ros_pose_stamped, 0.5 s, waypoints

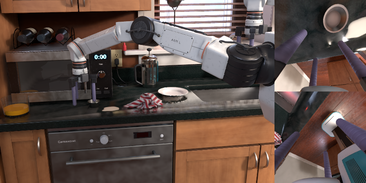R 435 17 1181, 0 0 -100, 0 -100 0, 116. L 603 766 972, 1 0 -100, -3 -100 0, 100. Camera -760 669 1401, 95 -12 -28, -13 -99 -2
right_pose: {position: {x: 0.4350, y: 0.0165, z: 1.1815}, orientation: {x: 1.000, y: 0.000, z: -0.001, w: 0.001}}
right_gripper: {position: 0.1160}
left_pose: {position: {x: 0.6035, y: 0.7657, z: 0.9720}, orientation: {x: -1.000, y: 0.016, z: -0.003, w: 0.001}}
left_gripper: {position: 0.1000}

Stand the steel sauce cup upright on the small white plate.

right_pose: {position: {x: 0.4349, y: 0.0159, z: 1.1816}, orientation: {x: 1.000, y: 0.000, z: -0.001, w: 0.000}}
left_pose: {position: {x: 0.6479, y: 0.7154, z: 0.9706}, orientation: {x: -0.973, y: 0.228, z: -0.022, w: 0.025}}
left_gripper: {position: 0.0900}
